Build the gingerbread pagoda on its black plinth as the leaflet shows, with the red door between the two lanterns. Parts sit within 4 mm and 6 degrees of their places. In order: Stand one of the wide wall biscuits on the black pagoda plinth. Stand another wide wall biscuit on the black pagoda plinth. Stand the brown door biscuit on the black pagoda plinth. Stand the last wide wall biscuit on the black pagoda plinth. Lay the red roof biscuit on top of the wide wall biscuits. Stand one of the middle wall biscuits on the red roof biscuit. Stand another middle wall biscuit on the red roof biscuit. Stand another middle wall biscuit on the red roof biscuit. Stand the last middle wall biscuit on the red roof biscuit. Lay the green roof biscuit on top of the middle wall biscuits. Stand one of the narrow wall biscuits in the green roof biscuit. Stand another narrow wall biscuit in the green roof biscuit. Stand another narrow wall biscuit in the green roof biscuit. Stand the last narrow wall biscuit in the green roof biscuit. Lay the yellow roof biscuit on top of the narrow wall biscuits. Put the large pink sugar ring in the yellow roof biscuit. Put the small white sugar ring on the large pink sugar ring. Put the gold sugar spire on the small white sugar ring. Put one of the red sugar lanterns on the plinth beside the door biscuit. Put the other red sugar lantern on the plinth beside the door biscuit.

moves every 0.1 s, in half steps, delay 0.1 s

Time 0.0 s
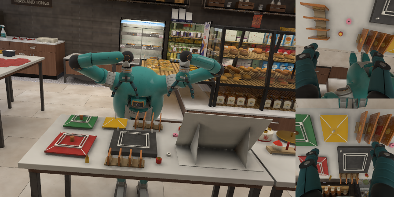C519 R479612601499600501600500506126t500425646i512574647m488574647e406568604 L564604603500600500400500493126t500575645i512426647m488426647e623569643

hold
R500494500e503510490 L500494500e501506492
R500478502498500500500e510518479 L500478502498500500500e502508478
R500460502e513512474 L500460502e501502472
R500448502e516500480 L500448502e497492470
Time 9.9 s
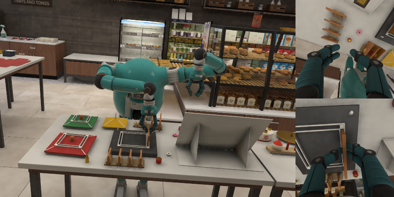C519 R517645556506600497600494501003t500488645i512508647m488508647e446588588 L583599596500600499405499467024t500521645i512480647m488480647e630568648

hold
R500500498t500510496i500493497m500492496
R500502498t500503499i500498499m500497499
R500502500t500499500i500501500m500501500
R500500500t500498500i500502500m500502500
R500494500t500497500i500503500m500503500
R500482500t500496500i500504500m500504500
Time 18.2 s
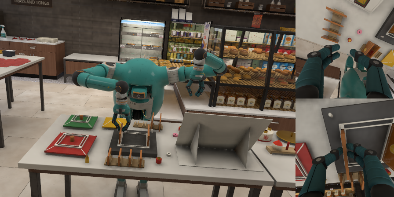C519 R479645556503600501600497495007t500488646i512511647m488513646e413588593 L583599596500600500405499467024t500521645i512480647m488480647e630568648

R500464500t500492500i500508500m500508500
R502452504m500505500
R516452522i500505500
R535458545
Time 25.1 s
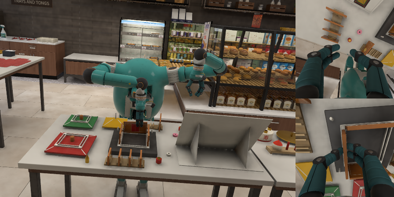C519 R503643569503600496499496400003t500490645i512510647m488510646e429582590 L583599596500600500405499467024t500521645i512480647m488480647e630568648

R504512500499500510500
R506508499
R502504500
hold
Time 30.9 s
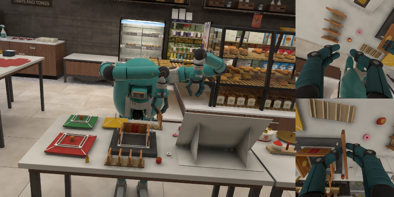C519 R529625577500600502598500519003t500489645i512509647m488510647e457577591 L583599596500600500405499467024t500521645i512480647m488480647e630567648

R450474387500434500500
R440480390500430500500
R430488395500428500500
R423496400498428500500
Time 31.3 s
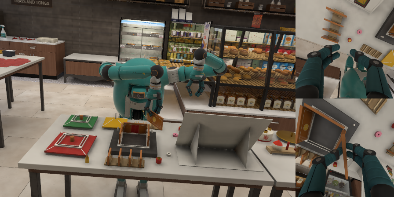C519 R518620556499600503580499559003t500489645i512509647m488510647e456576591 L583599596500600500405499467024t500521645i512480647m488480647e630567648

R416508406498428500500
R414520413500430502500
R420540428500434502500
R434560445498438502500
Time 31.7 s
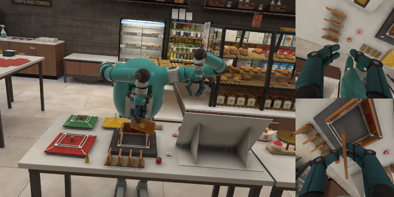C519 R498625534498600504535497594003t500489645i512509647m488510647e454579590 L583599596500600500405499467024t500521645i512480647m488480647e630567648

R455572471498444502500e473530493
R477570494498452502500
R492542503500472500500
R500514502
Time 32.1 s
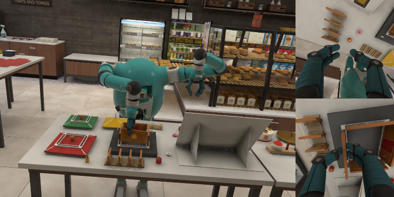C519 R491638531496600502502498600003t500489645i512509647m488510647e449585589 L583599596500600500405499467024t500521645i512480647m488480647e630567648

R502500500
hold
hold
R500506502500500502500
R500512504
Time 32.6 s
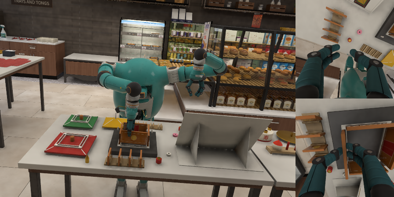C519 R491638531496600502502498600003t500489645i512509647m488510647e450585589 L583599596500600500405499467024t500521645i512480647m488480647e630567648

R500514504
R500510502
R500510500
R500508500
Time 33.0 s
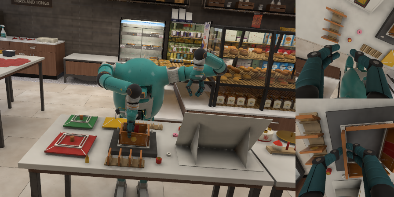C519 R492641531495600503502498600003t500489645i512509647m488510647e449587589 L583599596500600500405499467024t500521645i512480647m488480647e630567648

R502506500
R502504500
R504504500
R506506499m500490495
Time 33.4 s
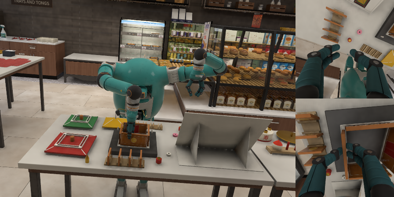C519 R492642531495600503502497600003t500489645i512509647m488510647e449587589 L583599596500600500405499467024t500521645i512480647m488480647e630567648

R502510500500500496500
R496512500501500492500
R496508500501500492500
hold
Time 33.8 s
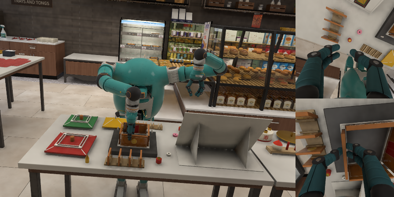C519 R492644531499600503502497600003t500489645i512509647m488509646e447589589 L583599596500600500405499467024t500521645i512480647m488480647e630567648

hold
R500502500t500509496i500492497m500493497
R500504500t500503499i500497499m500497499
Rt500499500i500501500m500501500
R502502500t500498500i500502500m500502500
R500494500t500497500i500503500m500503500
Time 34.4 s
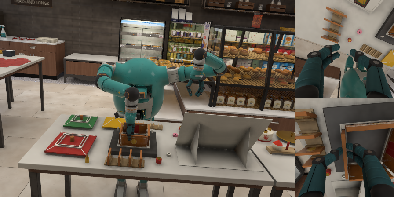C519 R492645531500600503502497600005t500488645i512510647m488511647e447589589 L583599597500600500405499467024t500521645i512480647m488480647e630567648

R500484500t500496500i500504500m500504500
R500464500t500492500i500509500m500507500
R496450500t500497500i500504500m500503500
R472450501500506500500t500492500i500510499m500509500
